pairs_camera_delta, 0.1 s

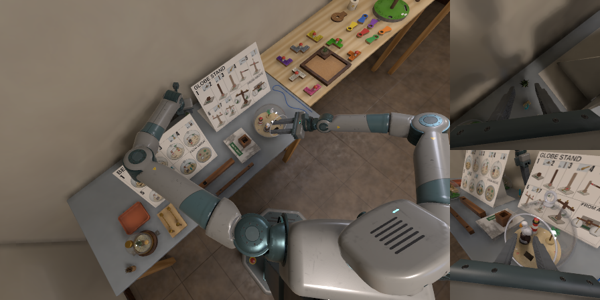R 250 -118 1125, -78 1 62, 27 -89 36, 43. L -220 -211 1191, 3 3 100, 98 -20 -2, 54. Base. Camera 1898, -9 -37 -93

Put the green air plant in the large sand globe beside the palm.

R: position x=+30 y=+8 z=-25 rotation rx=-0.1 ry=-0.1 rz=-0.1 | L: position x=+0 y=+0 z=+0 | base forward=+0 left=+0 turn_left=+0.0
